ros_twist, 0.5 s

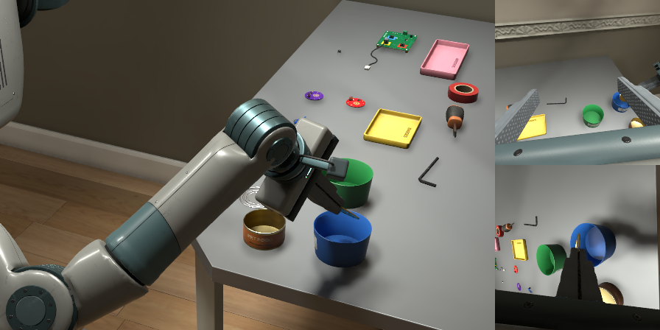R 658 165 107, 15 66 -74, -18 -72 -68, 1. L 471 434 368, 88 -13 -46, -7 -99 14, 128. Camera 1007 -799 798, -39 76 -52, 89 46 1

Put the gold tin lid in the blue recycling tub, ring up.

right_twist: {linear: {x: 0.000, y: 0.000, z: 0.000}, angular: {x: 0.00, y: 0.01, z: -0.01}}
right_gripper: {position: 0.000}
left_twist: {linear: {x: 0.000, y: 0.000, z: 0.000}, angular: {x: 0.00, y: 0.00, z: 0.00}}
left_gripper: {position: 0.128}
